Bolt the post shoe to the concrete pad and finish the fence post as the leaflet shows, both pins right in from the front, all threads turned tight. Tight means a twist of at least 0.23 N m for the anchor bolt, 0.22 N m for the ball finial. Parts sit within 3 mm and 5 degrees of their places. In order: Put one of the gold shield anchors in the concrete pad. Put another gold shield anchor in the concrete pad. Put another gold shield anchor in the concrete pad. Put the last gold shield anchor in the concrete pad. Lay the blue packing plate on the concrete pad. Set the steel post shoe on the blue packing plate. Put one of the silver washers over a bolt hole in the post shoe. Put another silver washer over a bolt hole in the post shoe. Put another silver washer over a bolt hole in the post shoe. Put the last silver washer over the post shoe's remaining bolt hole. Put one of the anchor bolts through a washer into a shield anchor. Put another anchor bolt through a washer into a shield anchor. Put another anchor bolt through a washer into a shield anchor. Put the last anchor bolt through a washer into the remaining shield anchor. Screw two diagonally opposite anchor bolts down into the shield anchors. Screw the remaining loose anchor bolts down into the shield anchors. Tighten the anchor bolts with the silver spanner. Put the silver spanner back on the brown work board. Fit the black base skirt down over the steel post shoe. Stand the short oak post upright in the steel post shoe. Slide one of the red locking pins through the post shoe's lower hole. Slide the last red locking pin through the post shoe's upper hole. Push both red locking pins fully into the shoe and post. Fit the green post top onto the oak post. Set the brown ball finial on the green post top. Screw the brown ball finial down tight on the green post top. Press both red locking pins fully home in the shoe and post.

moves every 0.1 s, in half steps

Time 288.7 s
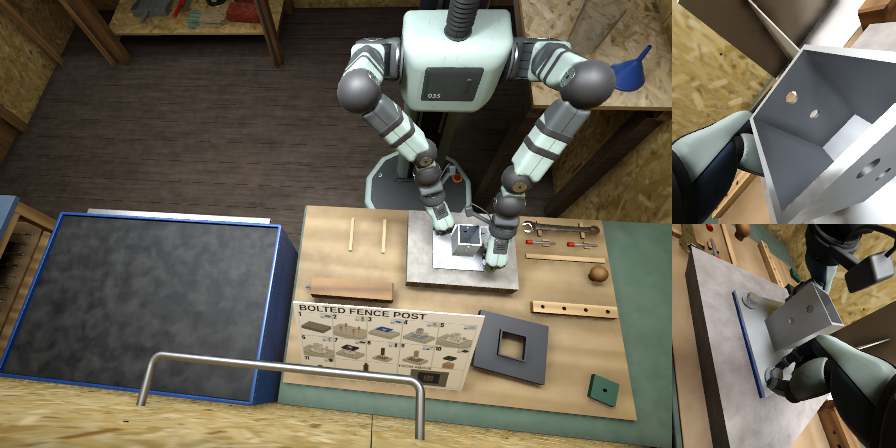C566 R552760354501600500536499407004t512528604i514553605m505536557r492534551e498659395 L578760328500600501520499598004t513473604i513448604m505463559r492466552e608655385

R502498501500592500500t501506498i500494498m500500497r500500498 L502498501499594502500i502513496r500500498
R500498500499598502500t502508498i500492498r500500498 L502498501499598502500m500500497r500500498
R498498499499604502500t503510497i501490497m500500498r500500498 L500496500499602502500r500500498
R498496499499608502500t502511496i501489496 L500498500499608502500t501485495r500500498
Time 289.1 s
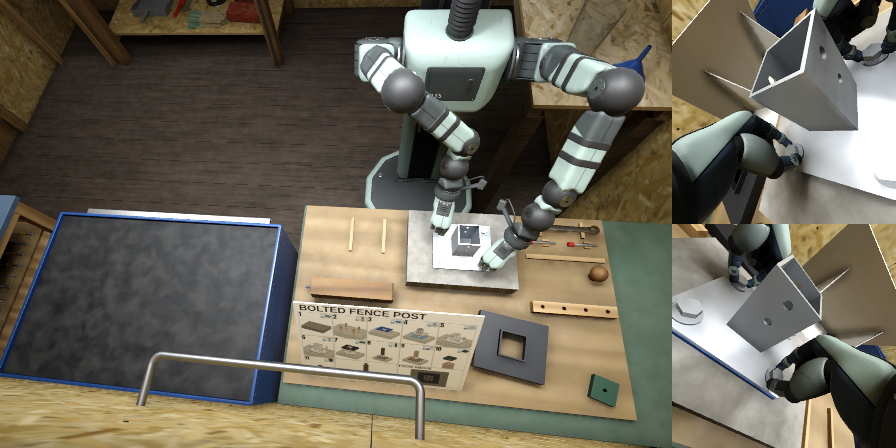C566 R552760354501600500462501408004t512528604i513553605m505536555r492534549e520661394 L579760328500600501581500558004t514472604i513448605m505463556r492466550e621659383

R497496500499580502500t501506498i501495498e565534498 L500498500499582502500t500493498i501506498r500500499
Rt500501500i500501500m500500501r500500501 Lt499500500i500500499m500500501r500500501
R496498502498480499500t501500500i500501500 L497498500500480500500t499501500i500499500
R497498503500430500500t501500500i500502501 L496498502501428498500t499501500
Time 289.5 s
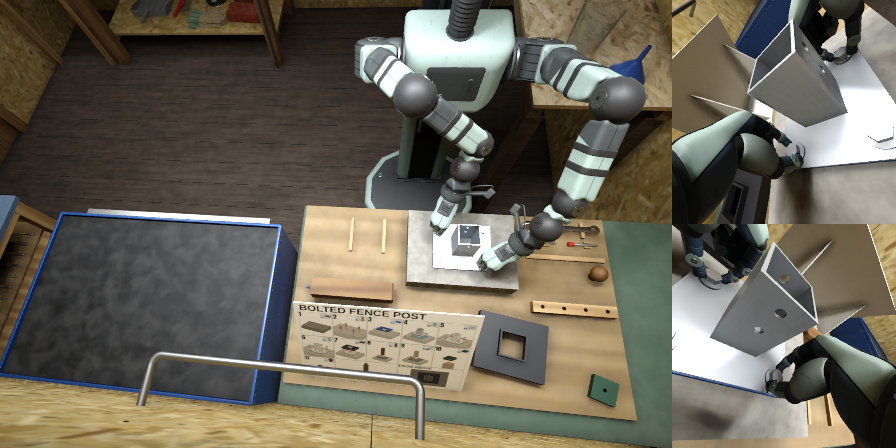C566 R552760354501600500453500412007t512526604i513554605m505536555r492534550e526664394 L579761327499600501587500550007t514474604i513446605m505463556r492466550e623663381

R497500503500402500500i500502500 L496498505501404498500i500499500
R496500505501398498500t499499500i500502500 L497498503500400497500t500501500i500499500
R498500506501402498500t499500500i500497500m500500507r500500506 L499500502500402497500t499498500i499500500m500500506r500500505
R500500503501404498500t500503499i500497499 L499500502498404499500t500491498i500507499m500500505r500500504e431492504
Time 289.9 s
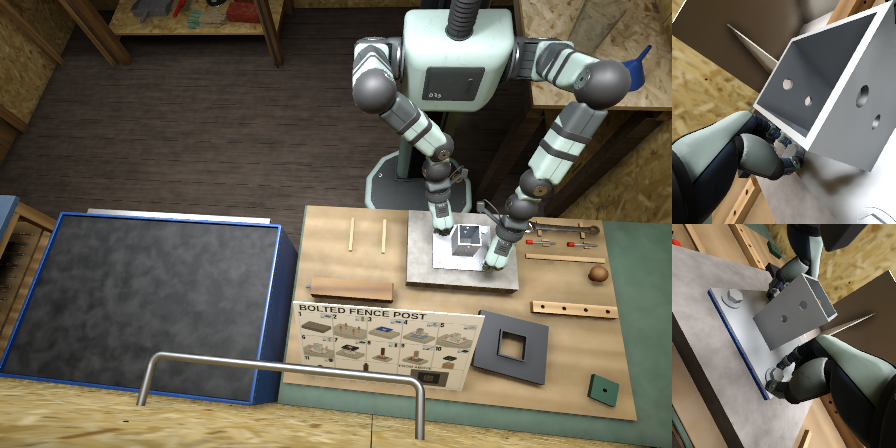C566 R552760354500600500526500403008t512525604i513555605m505536559r492534553e505659394 L579760327500600501529499596008t513475605i513445605m505464560r492466553e614656385

R500500503500414497500t501510498i501491498m500501503r500500503e410512504 L499498502498416499500t501484495i502513496m500500501r500499500
R500498503498446499500t502516495i502486495m500500498r500500498 L499498502498448499500t502482494i502514495m500500497r500500498
R502498501498488499500t501516495i502485495 L499498502500488500500t503482494i502513495r500500498
R504500501500536500500m500500497r500500498e516510490 L502498501500536500500m500500497r500500498
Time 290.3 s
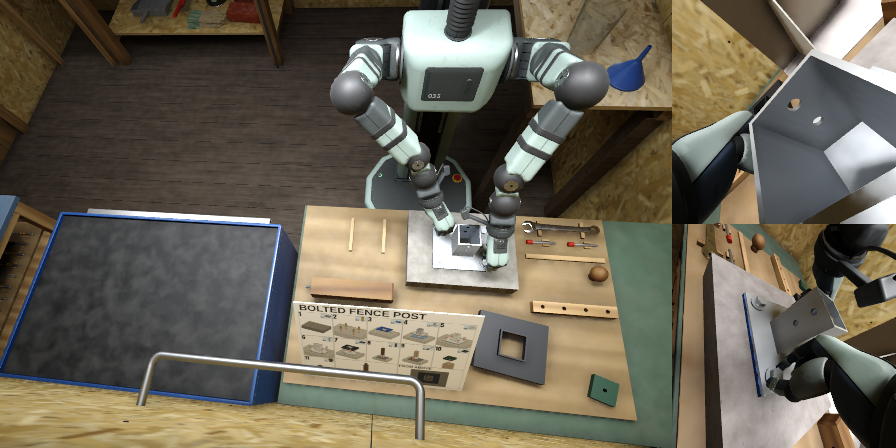C566 R551760354501600499550499413003t513529604i513553605m505536559r492534553e494660395 L578760328500600500504500600004t511473604i513448604m505463558r492466552e605656385

R503498503502574501500m500500497r500500498e559508487 L502498501500574500500t505484495i502512496r500500498
R502498501500590500500r500500498 L502498501500590500500t503489497i501507498m500500497r500500498
R500498500499594502500i502485495m500500497r500500498 L500498503500594503500t502492498i500504499r500500498
R498498499499600502500 L499498502499598502500t502490497i501507498m500500498r500500498
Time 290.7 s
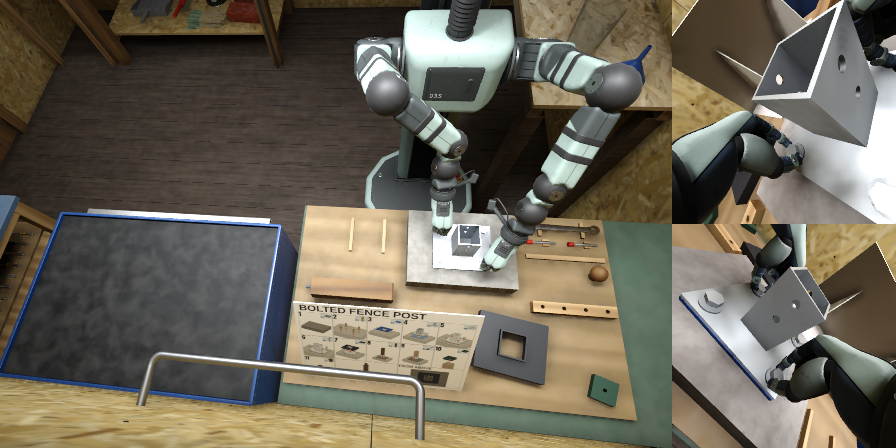C566 R552760354501600500485501401003t511528604i513553605m505536555r492534550e512661393 L579760327500600500566500575005t513473604i513447605m505463555r492466549e620658384

R497496497497604500500t503515494m500500498r500500498 L497498500499604502500t501488496i501509497m500499498r500499498
R497496500497586500500t501509498i501492498r500500499 L496498502500586500500t500493498i501505498m500500499r500500499
R497496500499544502500t500501500i501500500m500500501r500500501 L497498503500544500500t499499500i500501500m500500501r500500501
R496496502500492500500t500501500i500501500e491502495 L497498503500492500500t499501500i500499500
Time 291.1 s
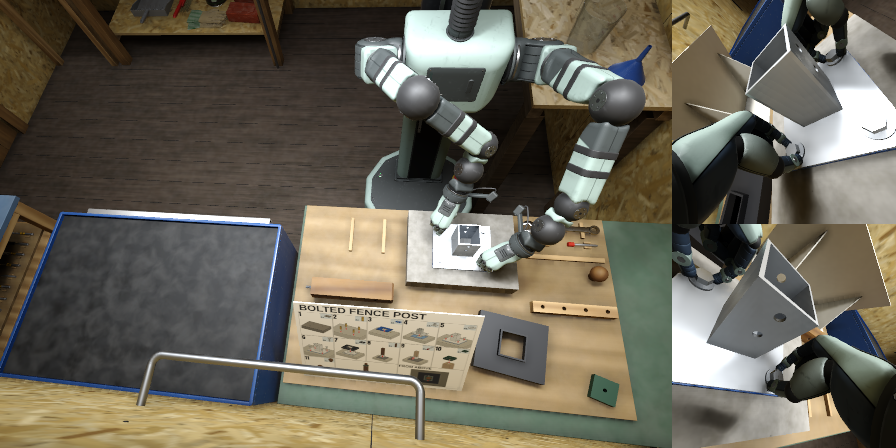C566 R552760354501600500441500419006t511526605i513553605m506536555r492534550e528666394 L579760327499600500593501537006t514474605i513446605m505463554r492466549e623664381

R495498503500438500500t501500500i500502500e444482494 L496498502500438500500t499501500
R496500505500406500500 L495498503501406498500t499501500i500499500
R498500506501402498500t500500499i500502500 L496498505501402498500t500501500
R499500504501402498500t501502499m500500507r500500505 L499500502500402497500t500499500i500500501m500500508r500501506
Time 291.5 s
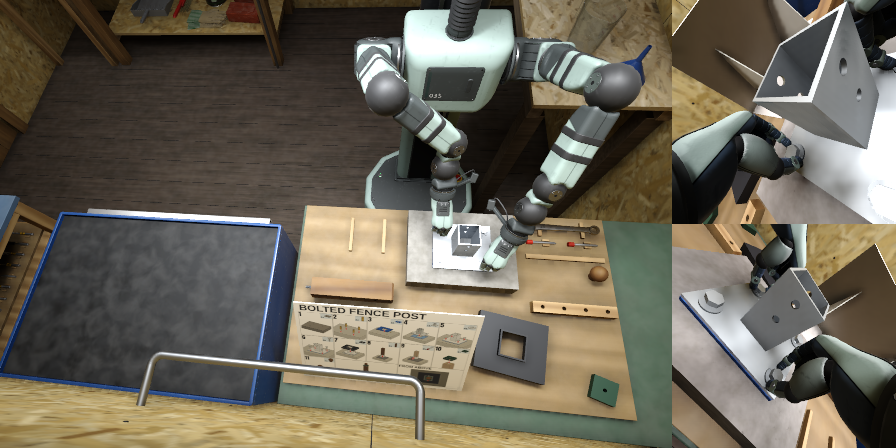C566 R552760354501600500503500400008t512526604i513556605m506536556r492534551e511661393 L579760328500600501551500586009t512476605i513445605m505463555r492466549e619657384

R499502502501404498500t501509498i501493499m500500506r500500504e401490507 L499500502500404497500i500503501
R499500502501406498500t502515496i502487497m500501502r499501501e419492512 L499498502498406499500i500504500
R500496503498438499500t502519494i502484495m500500497r500500497 L500498503498438499500t500496499i500503499
Rt501517494 L502500501500478500500t501490497i501508497m500500499r500499500
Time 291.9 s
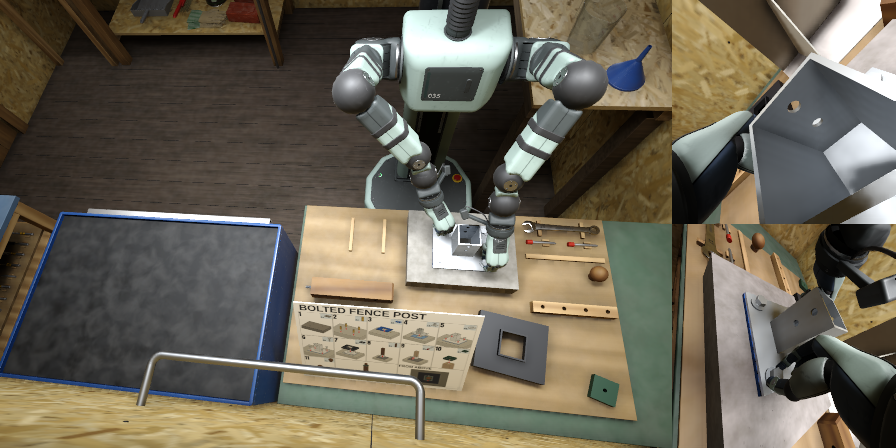C566 R551760354501600499553499415003t514529604i513554605m506537559r492534553e495659395 L578760327500600500500500600007t512475605i513447606m505463563r492467555e605656385

R503500500500526500500m500500497r500500498e517504496 L504500501500528500500t502485495i503514495m500500497r500500498
R503500500500570500500m500500497r500500498e556504490 L503498503500570500500t502482494i503516494
R503498500500590500500r500500498 L503498503499590502500m500500497r500500498
R501498498499596502500m500500498r500500498e607508495 L502498501499596502500t501484494m500500497r500500498
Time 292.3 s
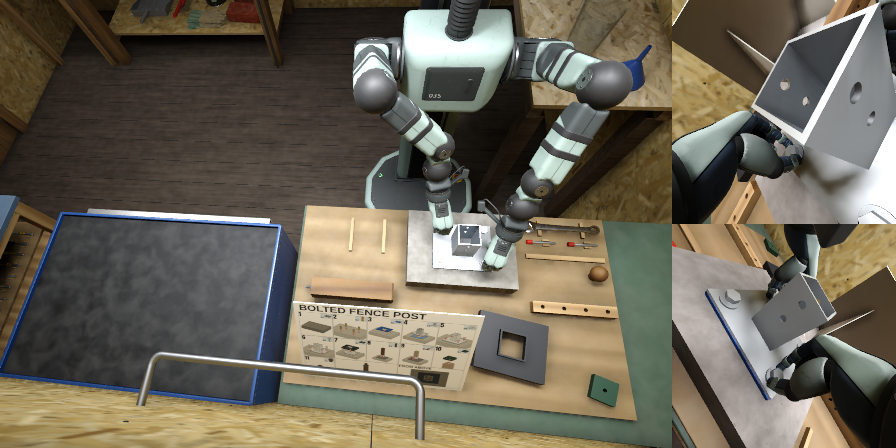C566 R552760354501600500506500400003t513529604i513553605m506536555r492534550e506659394 L579760328500600500548500588004t513472604i514448605m505463559r492466553e615656385

R498498499499602502500 L500498500499600502500r500500498
R497498497499606502500 L500498500499606502500m500500497r500500498
R496496499499592502500t500510497i501491497 L500498500499592502500t501490497i501509497m500500499
R497496500497550500500t500502500i500499500e546512508 L500498500500550500500t500498500i500502500m500500501r500500501
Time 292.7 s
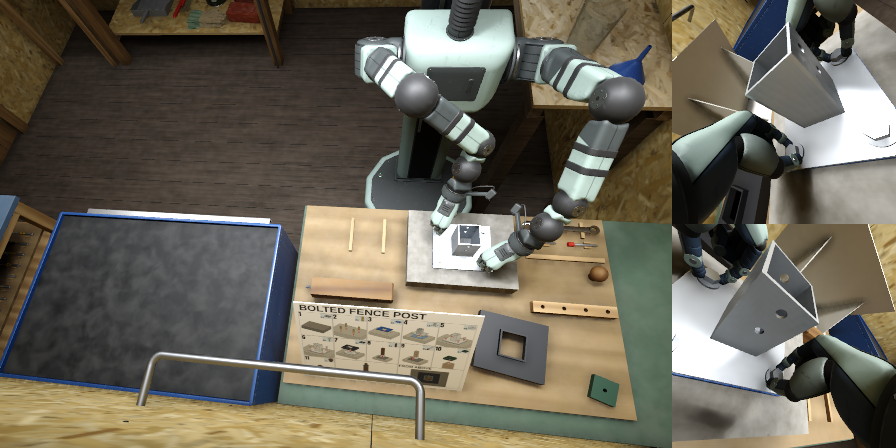C566 R552760354501600500441501419004t512528605i513553605m506536554r492534549e527665394 L579761327499600500593501537004t514472604i514448605m506463556r492466551e623663381

R494498500498498499500t501500500i500501500 L499498502501496498500t499500500i500499500
R495498503500442500500t501500500i500501500 L497498503501442498500t498501500
R496500505502408501500i500502500 L496498502501408498500i500500499
R496500505502398501500t499500499 L497500503501400498500t500501500i500499500e467472514
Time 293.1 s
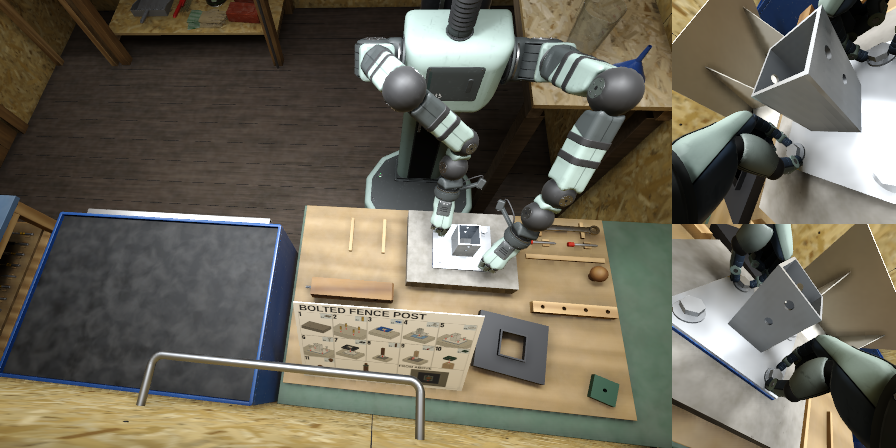C566 R552760354500600500483500401007t513526605i513555605m506536554r492534549e520660395 L579760327500600501566500575008t512475605i514446605m506463558r492466552e621659383

R499500504501398498500t499502499i500499500m499500508r500500507 L497500503498402499500t500496499i499502499m500501504r500500503
R500500503500402497500t499506499i500497500e388498498 L499500502498404499500t501489497i500509498m500501503r500500502
R500500503500406497500t500512497i501491498m500501504r500500503 L499498502501408498500t502483495i502515495m500500499r500499499
R500498503500436497500t501518494i502485495m500501498r500500498 L499498502500436500500t503482494i503515495m500500497r500500498
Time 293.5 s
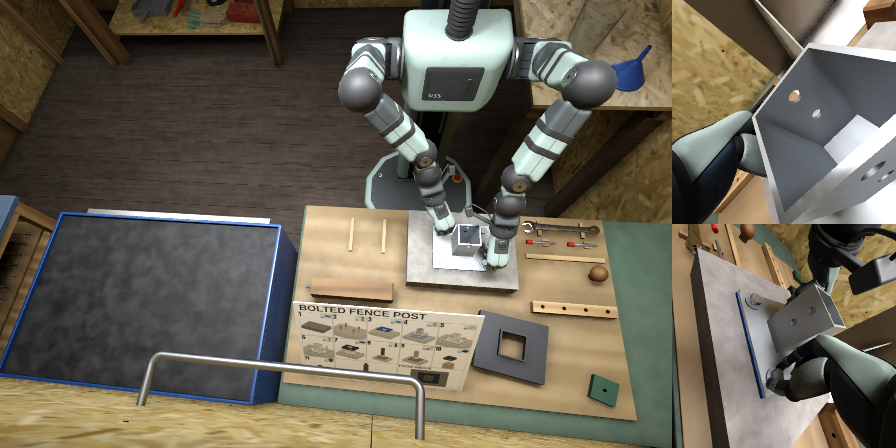C566 R552760354501600500550499413004t513529604i513554605m505536560r492534554e498659395 L579760328499600501504499600004t511472604i513448605m506464559r492466553e608656385

Rt501517494i502485495m500500497 Lr500500498
R503500500500522500500t501517494i503485495m500500497r500500498e510506495 L500498500500524500500m500500497r500500498
R503500500500564500500m500500497r500500498e543512487 L500498500500566500500t505483494r500500498
R502500501499586502500r500500498e578512486 L500498500500588500500m500500497r500500498
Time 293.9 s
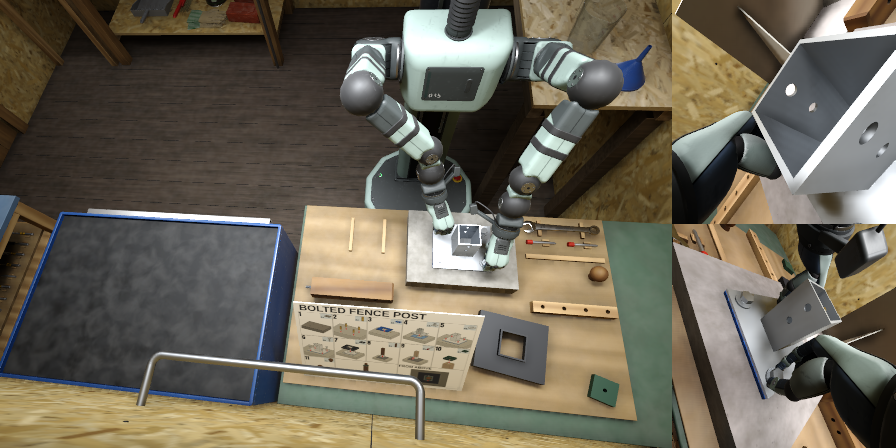C566 R552760354501600500534499406003t513529604i514553605m505537557r492534551e499660394 L579760328500600500522500598004t511472604i514448605m506463556r492466551e611656385

R500498500499592502500m500500498r500500498 L499498502500594500500
R498498499500596500500m500500498r500500498 L499498502499596502500i501514495m500499498r500500498
R498498499499602502500 L496498502499602502500
R498496499499600502500 L496498502499598502500
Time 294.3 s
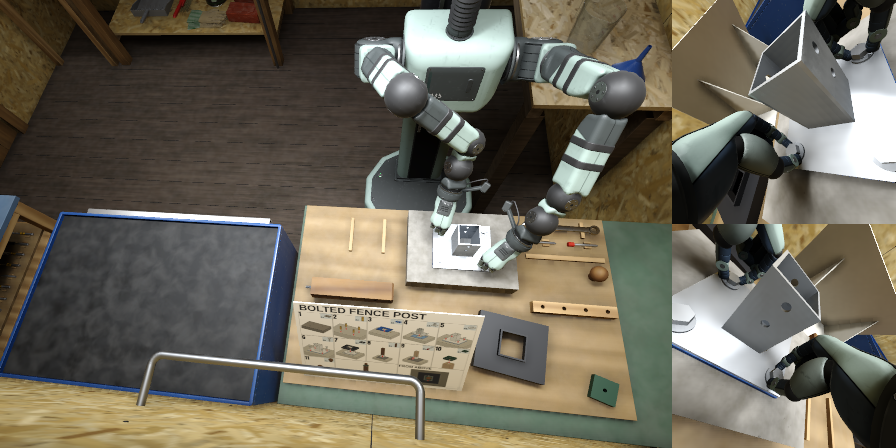C566 R552760354501600500454501411004t512529605i514553605m505537554r492534549e521663393 L579761327500600500587500550004t513472604i513448605m506463553r492466548e623661382

R497496500497560500500i501486495m500501498r500501499 L497498503499560502500m500499499r500499499
R496496502497520500500 L497496503500520500500
hold
R496496502500500500500t504518493r500501499
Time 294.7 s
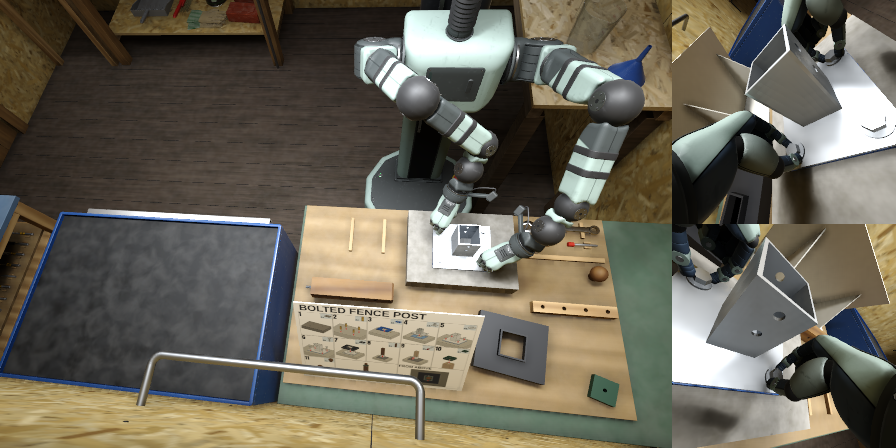C566 R552760354501600499439500421004t512528605i513553605m505538553r492535548e528666393 L579760327500600500594500534005t514472604i513448605m506462553r492465548e624664380

Rt503515495i501488496 Lt501486496i502512496r500499499
Rt501507498i500495498 Lt500494499i501505499
R496496502500496500500t499500500i501500500r500499501 L496498505500496500500t500501500i500499500r500501500
R496498502500462500500t500499500i501500500 L497498503500462500500r500501501
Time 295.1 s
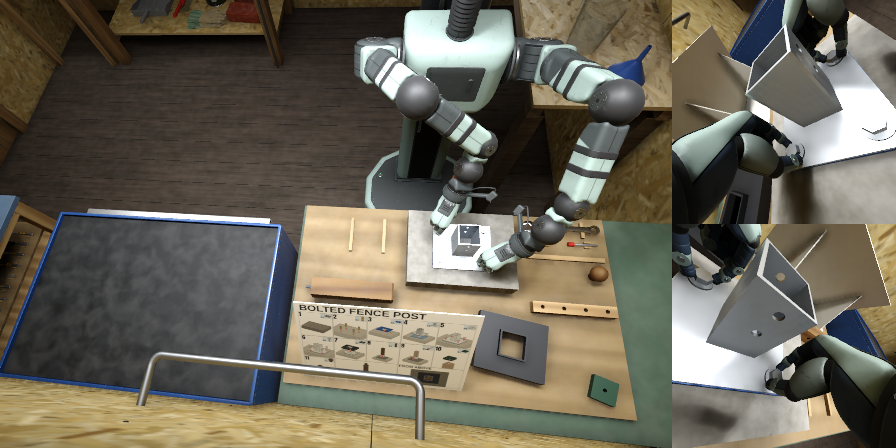C566 R552760354501600500443500418006t513527605i513554605m505538552r492535548e528666393 L579760327499600500592501539007t513474605i513446605m506462553r492465547e624664381

R496500502500420500500i500501500 L497498503501420498500
R496500505501400498500t500500499 L496498505500402497500t501500500i500499500
R498500506501398498500t499501499i499502500m500499502r500500502 L496500502500400497500t499500500m500501502r500500502
R499502504501402498500t499507498i500496499m500499510r500499507e395490502 L498500499498402499500t500493499i501506499m500502509r500501507
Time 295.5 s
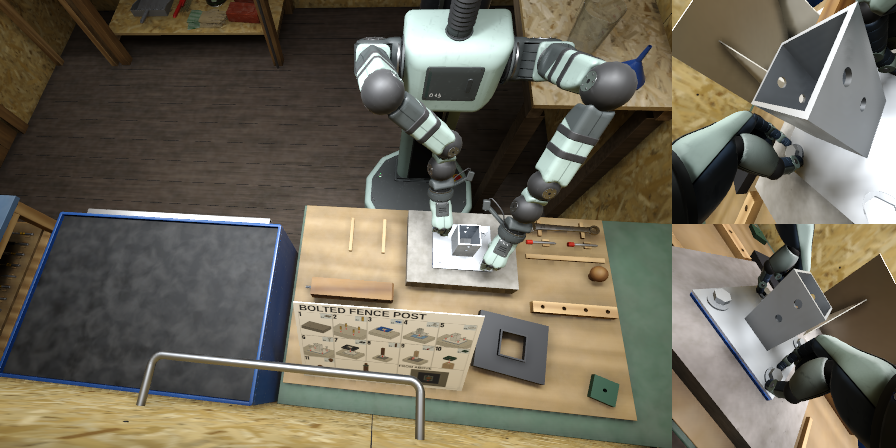C566 R552760354501600500512500401008t513526604i513556605m505537554r492534550e509660393 L578761328500600501543499590009t513475605i513445605m506463554r492465549e617657384

R500502503501406498500t500513497i501489497m500499507r500500504 L501500498498406499500t501486496i502512497m500501506r500500504
R503498503500418497500t502518495i503483495m500500502r500501500 L503498500498420499500t501482494i502516495m500500501r500499500
R502498504500454497500t502517494m500500497r500500498 L502498501500456500500t502483494r500500498
R503500503500498500500t501515494r500500498 L502498501500498500500t503482494i502515495m500500497r500500498
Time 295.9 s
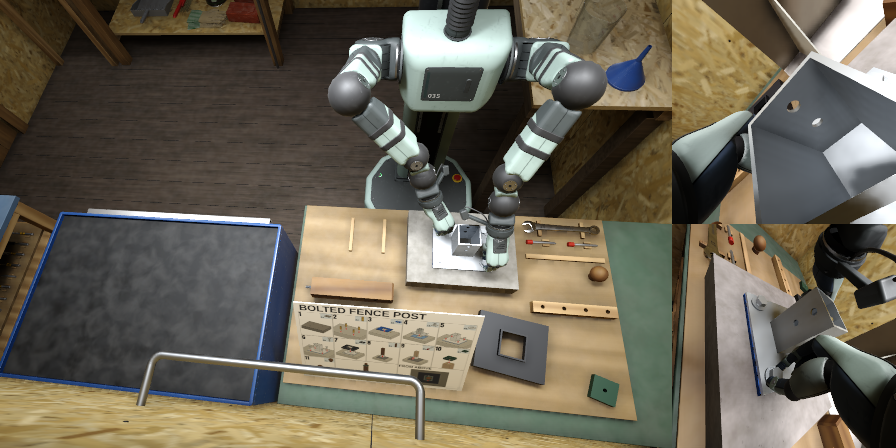C566 R551760354501600500554499416003t514529604i514554605m505536557r492534551e493661395 L578760328500600500499500600004t511473604i513448605m506463557r492466551e605656385

R506500502500546500500t499509497i501490497m500500497r500500498e532506491 L504498501500546500500m500500497r500500498
R504500501500580500500i500491497r500500498e567506487 L504498501500580500500t505482494r500500498
R503500500500592500500t502512496i501489496m500500498r500500498 L502498501500592500500m500500498r500500498e580516490
R500498500499594502500t503514496i502487496m500501498r500500498 L502498501499596502500
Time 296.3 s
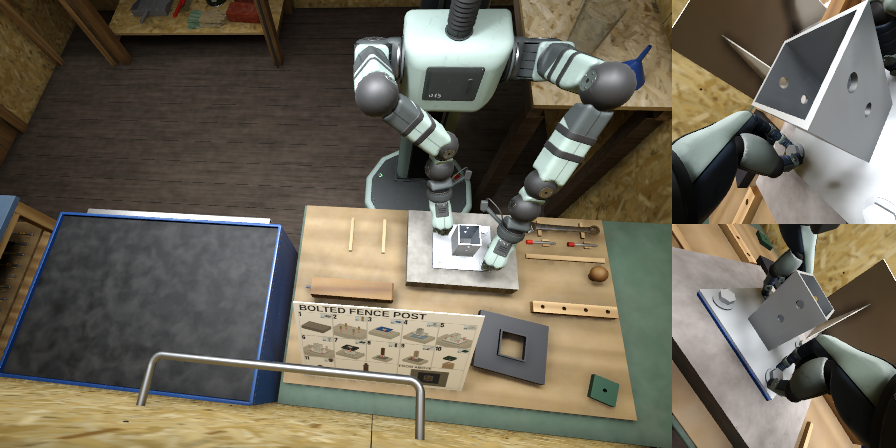C566 R552760354501600500499500400004t512528604i513553605m505536555r492534549e506661393 L579760328500600501554499584004t514472605i513448605m506463554r492465548e617656384

R498498499499600502500t503516494i502486495r500501498 L500498500499600502500
R498498499499606502500 L499498502499604502500t500484494i502514495m500499499r499499499
R499496502497582500500t502508498i501494498 L499498502499580502500t499492498i501507498r500499500
Rt500501500i500501500m500499501r500499501 L499498502500536500500t499500500i500501500m500500501r500500501
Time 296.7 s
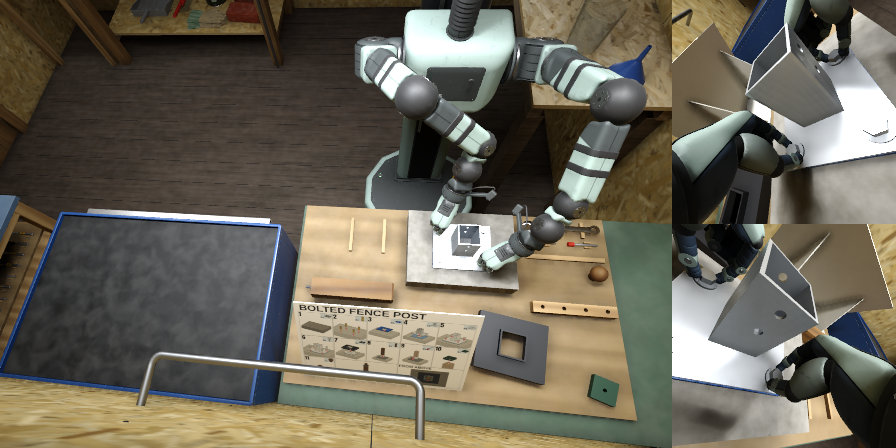C566 R552760354501600500441500420005t511528604i513553605m505537554r492535547e527666393 L579760327499600500593501536005t515473605i513447605m506462553r492465548e624664381

R496498502500480500500t500499500 L496498502501478498500t499501500i500499500m500501501
R496498502500430500500i500501500e439480495 L496498502501426498500t499501500r500501500
R497500503500404500500t500500499i500501500 L497498503500404500500i500499500
R496500505500402500500t500499499i500502500 L497500503500404500500t500501500i500498500
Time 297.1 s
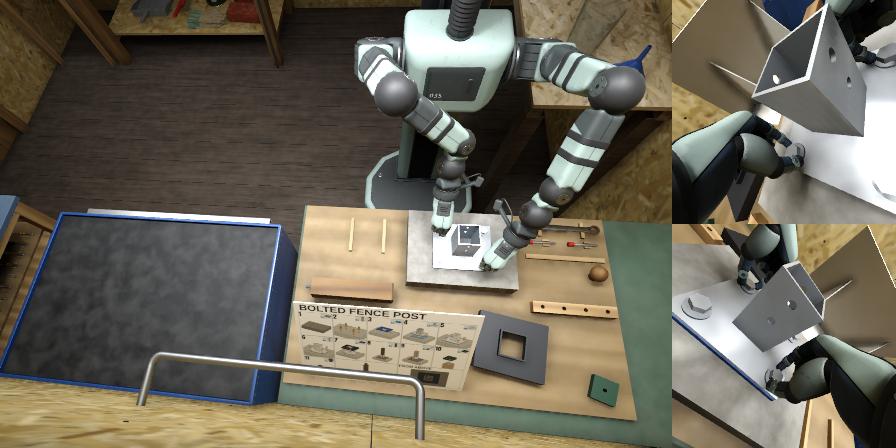C566 R552760354501600500490500401008t512526604i513555605m505536554r492534548e516662393 L579760327499600500562500579008t514475605i513446605m506463554r492466548e622659383

R499500504501406498500t501506499i500497500m500500508r500500507 L497500503501406498500t499498499i500503500m499500508r500501507
R500502503501404498500t502512497i501490498m500500506r500500505e403490508 L499500502501404498500t499495499i500504499
R500500503500412497500t502518494i502484495m500501501r500501501e426494512 L499498502500412497500t500488497i501510497m500500505r500500504
R500498503500444497500t501518494m500500497r500500498 L499498502498446499500t502482494i502515495m500500498r500499498
